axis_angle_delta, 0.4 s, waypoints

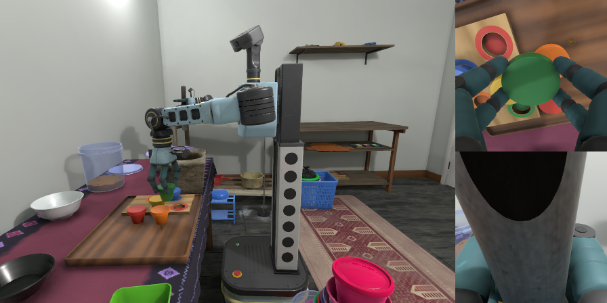R 523 -323 1078, 95 31 -5, 31 -95 0, 0, tips 19 12 115, 19 -17 84, -19 -20 80, -19 10 103. L 360 412 830, -1 0 -100, 21 98 0, 41, tips 19 28 130, 19 -29 131, -19 -30 131, -19 30 131. Base. Camera 118 1118 1106, 5 -97 -22, -100 -5 -2

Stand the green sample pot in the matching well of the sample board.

right position: 0.0 0.1 0.2; rotation: -0.40 0.92 0.00 1.5; thumb: 0.0 1.2 -1.0; index: 0.0 -0.4 0.1; middle: 0.0 -0.3 0.4; ring: 0.0 0.8 -1.1
left position: 11.9 -4.5 -0.5; rotation: -0.01 -0.01 -1.00 13.4; gripper: 2.7; thumb: 0.0 -0.9 -0.2; index: 0.0 1.6 -0.4; middle: 0.0 1.6 -0.4; ring: 0.0 -1.6 -0.4
base: 0.0 0.0 0.0
